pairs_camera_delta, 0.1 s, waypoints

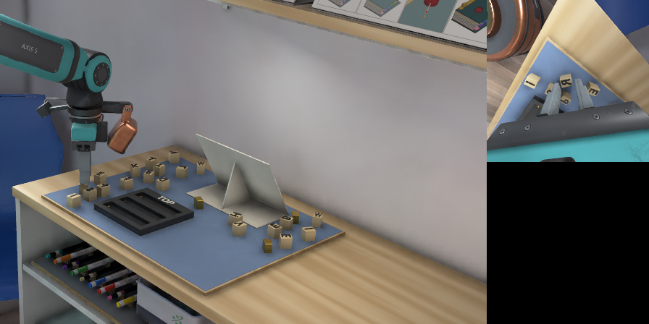R -329 26 1687, -7 93 36, -11 -37 92, 29. Camera 1490, 7 -93 -36

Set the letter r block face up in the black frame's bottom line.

position x=-1 y=+14 z=+6 rotation rx=+0.0 ry=+0.1 rz=+0.0
